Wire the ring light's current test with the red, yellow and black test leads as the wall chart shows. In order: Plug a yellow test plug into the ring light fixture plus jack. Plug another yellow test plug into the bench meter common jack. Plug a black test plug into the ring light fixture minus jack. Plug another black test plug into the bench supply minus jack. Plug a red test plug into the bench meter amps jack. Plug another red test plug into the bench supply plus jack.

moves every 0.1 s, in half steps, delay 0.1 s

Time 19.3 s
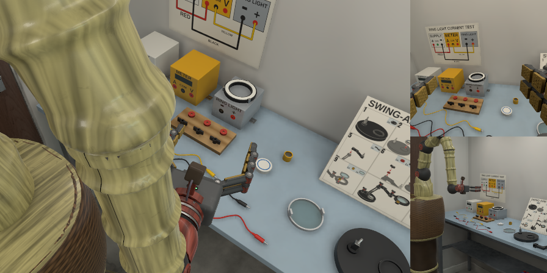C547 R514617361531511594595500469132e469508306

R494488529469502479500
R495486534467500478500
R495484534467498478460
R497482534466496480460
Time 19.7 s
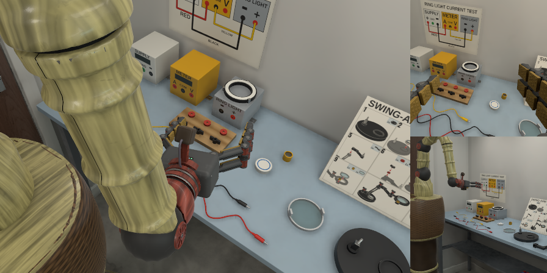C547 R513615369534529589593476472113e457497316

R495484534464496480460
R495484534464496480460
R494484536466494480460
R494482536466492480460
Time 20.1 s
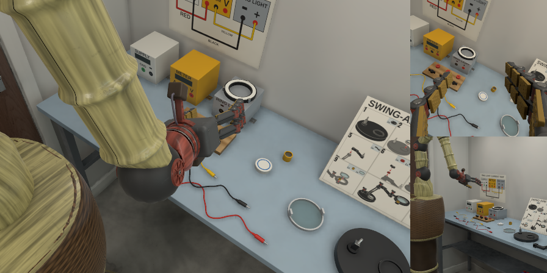C547 R513612377536546581589457484076e441489326

R495482534466492480465
R495482534466492482500
R495484534466490482500
R495484534466488482500
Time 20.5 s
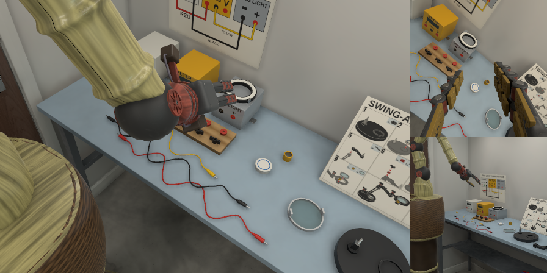C547 R512609384538560570583444503046e425484331

R495484534465488484500
R497484534466488486500
R495484534466486486500
R495484534466486486500
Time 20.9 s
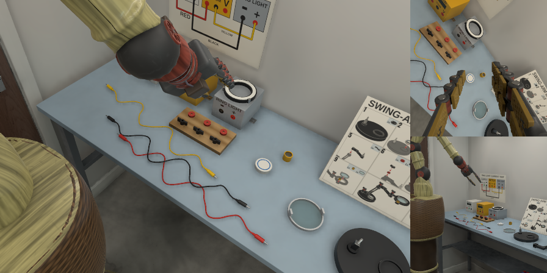C547 R512607391539571558576439523046e416481331

R495484532466486486500
R496484530468486489500
R497486526471486492500
R500488523475488493500
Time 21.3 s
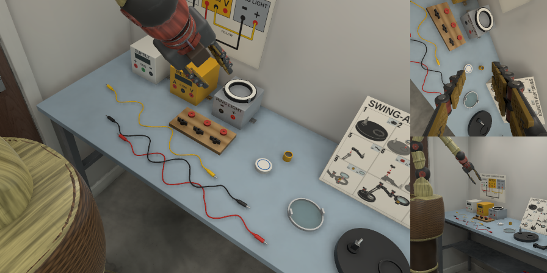C547 R511604398540580544568441544046e415477332

R499490518479490494500
R496490515483490495500
R496490513483490495500
R497490512482490497500
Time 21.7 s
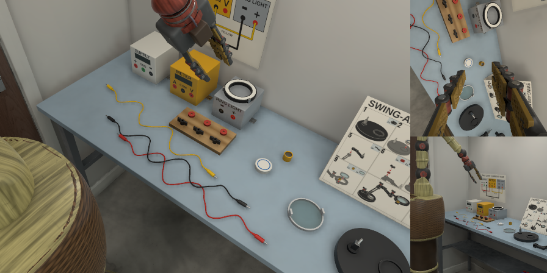C547 R511603402541584535562446557046e417475334

R500492508485492496500
R499494502490496497500
hold
R499496498
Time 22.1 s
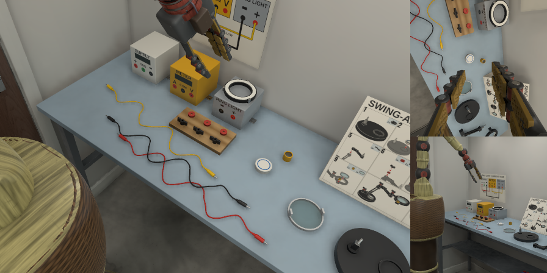C547 R511602404541586530559450563046e417475335

hold
hold
R501500498
R501506498e505510504
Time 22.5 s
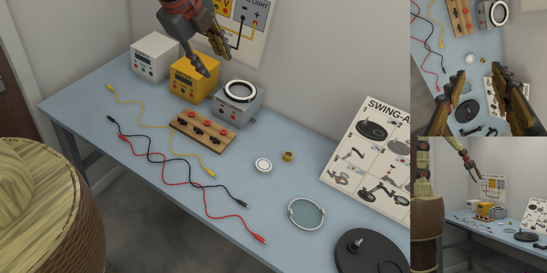C547 R511602404541586530559450563046e418475335

R499514496e503518503
R499520496e501526502
R499524498e503530503
R499532498e503538503
